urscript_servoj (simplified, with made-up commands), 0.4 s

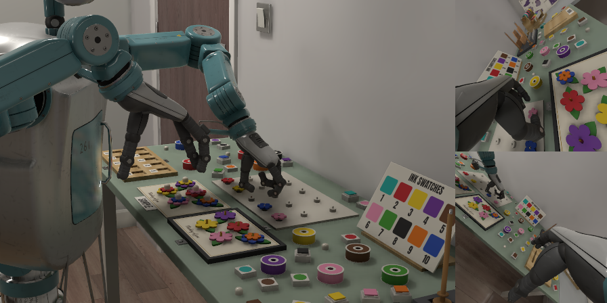R joints 110 98 -70 136 -76 74 -168, 361 -324 263, 0 0 -100, 86 50 0, 96, tips 15 -12 123, 21 106 124, 4 106 125. L joints 105 46 -112 122 48 -50 64, 488 124 67, 0 0 -100, -87 49 0, 20, tips 16 -22 107, 17 -72 107, 6 -43 74. Torso joints 244. Base. Camera 562 -1302 564, -10 96 -27, 99 10 0
right: servoj([1.9236, 1.7038, -1.2245, 2.3760, -1.3292, 1.2995, -2.9378])
right: rq_move(0)
right: set_thumb([0.015, -0.012, 0.123])
right: set_index([0.021, 0.106, 0.124])
right: set_middle([0.004, 0.106, 0.125])
left: servoj([1.8311, 0.8053, -1.9532, 2.1275, 0.8346, -0.8813, 1.1164])
left: rq_move(201)
left: set_thumb([0.016, -0.022, 0.107])
left: set_index([0.017, -0.072, 0.107])
left: set_middle([0.006, -0.043, 0.074])
set_torso([0.244])
set_base([0.000, 0.000, 0.0000])

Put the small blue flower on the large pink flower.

right: servoj([1.9258, 1.7023, -1.2215, 2.3744, -1.3272, 1.3037, -2.9372])
left: servoj([1.8031, 0.9886, -2.0426, 2.0823, 0.8162, -0.7096, 0.9504])
left: rq_move(200)
left: set_middle([0.006, -0.044, 0.073])
set_torso([0.243])
